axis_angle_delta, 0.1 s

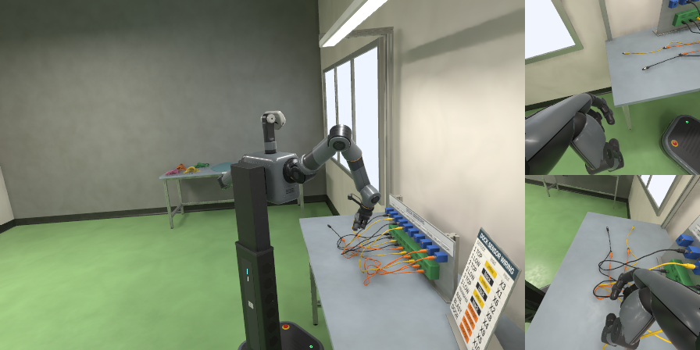R 252 -377 180, -45 10 -89, 77 54 -34, 12, tips 18 26 107, 26 66 109, 6 44 75, -13 40 67. L 380 412 195, -38 -16 -91, -89 35 31, 13, tips 18 -26 108, 26 -67 108, 6 -44 75, -13 -41 67. Base. Camera -990 -1385 849, 56 80 -22, 80 -59 -9

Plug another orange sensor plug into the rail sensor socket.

right position: 3.7 2.8 0.9; rotation: 0.19 0.39 -0.90 9.0; gripper: 1.3; thumb: 0.0 0.0 0.0; index: 0.0 0.0 0.0; middle: 0.0 0.0 -0.1; ring: 0.0 0.0 0.1
left position: 0.1 0.0 0.0; gripper: 1.3; thumb: 0.0 0.0 0.0; index: 0.0 0.0 0.0; middle: 0.0 0.1 -0.1; ring: 0.0 0.1 -0.1
base: 0.0 0.0 0.0
